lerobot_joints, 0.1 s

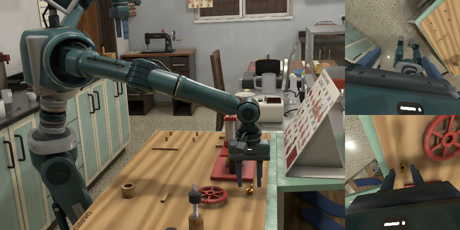R joints 83 63 -115 36 -66 69 -91, 443 -658 927, 0 -1 -100, -87 50 -1, 42. L joints 143 43 -103 114 -46 98 -111, 316 157 1295, 0 0 -100, 0 -100 0, 110. Torso joints 484. Base. Camera -119 -1615 1442, 33 91 -27, 93 -35 -6
{"right_j1.pos": 82.8, "right_j2.pos": 62.6, "right_j3.pos": -114.6, "right_j4.pos": 35.6, "right_j5.pos": -66.0, "right_j6.pos": 69.3, "right_j7.pos": -90.5, "right_grip.pos": 38, "left_j1.pos": 143.0, "left_j2.pos": 43.4, "left_j3.pos": -102.6, "left_j4.pos": 113.6, "left_j5.pos": -45.5, "left_j6.pos": 97.8, "left_j7.pos": -110.8, "left_grip.pos": 100, "t1.pos": 484.4, "forward.pos": 0.0, "left.pos": 0.0, "turn_left.pos": 0.0}

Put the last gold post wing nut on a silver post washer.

{"right_j1.pos": 80.3, "right_j2.pos": 61.1, "right_j3.pos": -115.1, "right_j4.pos": 33.5, "right_j5.pos": -63.6, "right_j6.pos": 67.6, "right_j7.pos": -91.7, "right_grip.pos": 38, "left_j1.pos": 143.1, "left_j2.pos": 43.4, "left_j3.pos": -102.6, "left_j4.pos": 113.5, "left_j5.pos": -45.4, "left_j6.pos": 97.9, "left_j7.pos": -110.9, "left_grip.pos": 100, "t1.pos": 483.4, "forward.pos": 0.0, "left.pos": 0.0, "turn_left.pos": 0.0}
